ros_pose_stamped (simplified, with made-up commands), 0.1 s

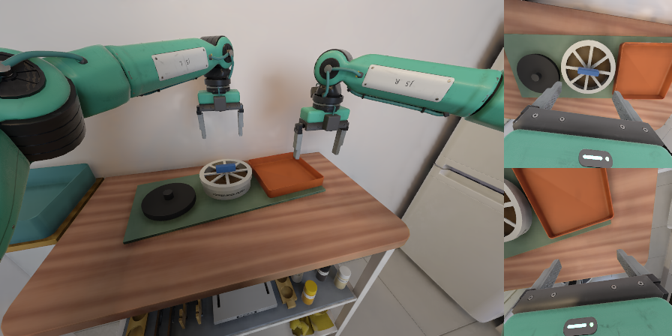R 563 -300 182, 0 0 -100, 0 -100 0, 110. L 695 -50 210, 0 0 -100, -3 -100 0, 100. Base. Camera 143 -21 418, 83 -18 -52, -21 -98 0
right_pose: {position: {x: 0.5625, y: -0.2996, z: 0.1819}, orientation: {x: -1.000, y: 0.000, z: 0.001, w: 0.001}}
right_gripper: {position: 0.1100}
left_pose: {position: {x: 0.6947, y: -0.0497, z: 0.2096}, orientation: {x: 1.000, y: -0.015, z: 0.002, w: 0.002}}
left_gripper: {position: 0.1000}
base: {forward: 0.0000, left: 0.0000, turn_left: 0.000}

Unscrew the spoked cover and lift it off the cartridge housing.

right_pose: {position: {x: 0.5626, y: -0.2995, z: 0.1818}, orientation: {x: -1.000, y: 0.000, z: 0.001, w: 0.000}}
left_pose: {position: {x: 0.6944, y: -0.0495, z: 0.2047}, orientation: {x: 1.000, y: -0.015, z: 0.002, w: 0.002}}
